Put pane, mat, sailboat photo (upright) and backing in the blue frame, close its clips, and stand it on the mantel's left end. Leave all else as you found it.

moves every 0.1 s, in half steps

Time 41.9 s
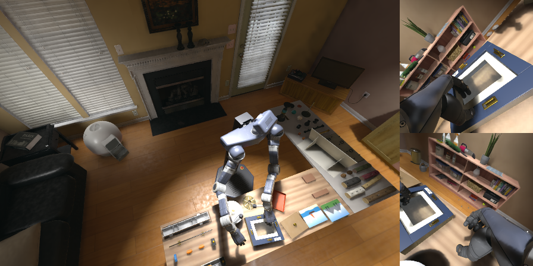C552 R565857284522597513552500414046t515517625i521577626m503578626r487578622l472580609e531843367 L625880313511599502483500599033t515477625i524429626m507429625r490460558l478459553e654840407

Li499499500r500500504l501503504
Lr500501503l501502504
L502492504r500500502l501501504
L502482504r500500502l501500502
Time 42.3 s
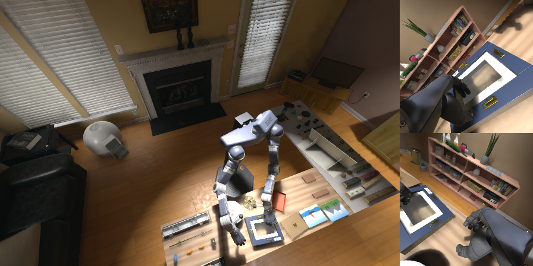C552 R565857284522597513552500414046t515517625i521577626m503578626r487578622l472580609e531843367 L625880314512599502483500599035t515478625i523428626m507429625r490461563l479461558e654840407

L502464504r500500502l500500502
L500446504r500500502
L499442503e506476484
L501452502
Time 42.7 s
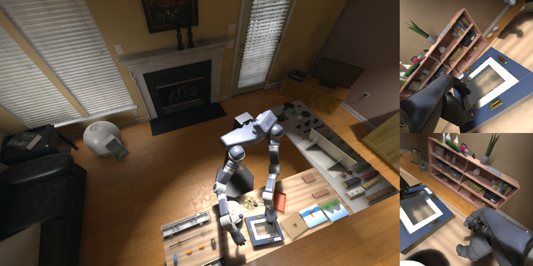C552 R565857284522597513552500414046t515517625i521577626m503578626r487578622l472580609e531843367 L625870314511599502483500599035t515478625i523428626m507429625r490460565l478461560e655837405

L503470503
hold
hold
L499498503
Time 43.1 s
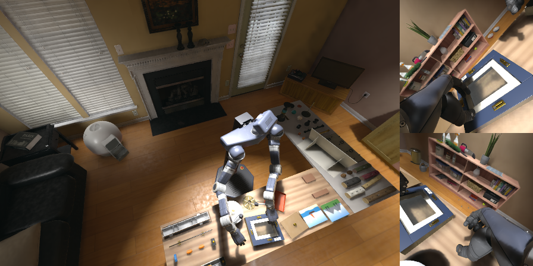C552 R565857284522597513552500414046t515517625i521577626m503578626r487578622l472580609e531843367 L626866314511599502483500599035t515478625i523428626m507429625r490460566l478461560e655836404

hold
hold
hold
Lt500503500i500495501m499504498
Lt500514502i498484502m498517487
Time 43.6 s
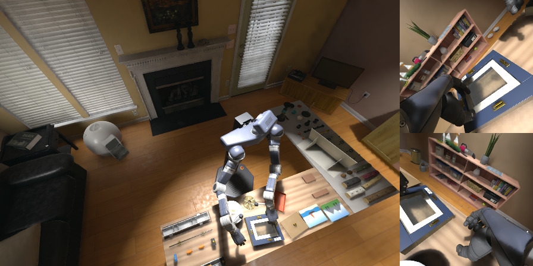C552 R565857284522597513552500414046t515517625i521577626m503578626r487578622l472580609e531843367 L625866314511599502483500599037t515480625i523425627m506432624r490460566l478461560e655836404

Lt500525500i496474500m499526469
Lt500528498i495474497m501522461
Lt500520497i494483496m501509470
Lm501501482
